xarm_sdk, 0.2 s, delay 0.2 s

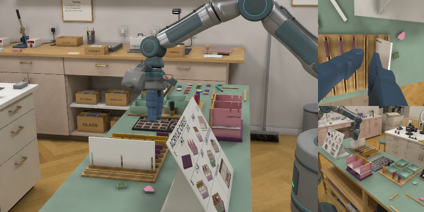R 659 89 1040, -8 28 -96, 15 95 27, 15. Base. Camera 203 1395 1522, 30 -91 -30, -95 -31 -1
arm.set_servo_cartesian([659.4, 88.8, 1039.9, 164.4, -6.7, 172.8])
arm.set_gripper_position(142)
base.move(0.0, 0.0, 0.0)

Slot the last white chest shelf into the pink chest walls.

arm.set_servo_cartesian([706.8, 164.3, 1016.1, 177.5, -0.6, 183.6])
base.move(-0.1, 0.2, 0.0)
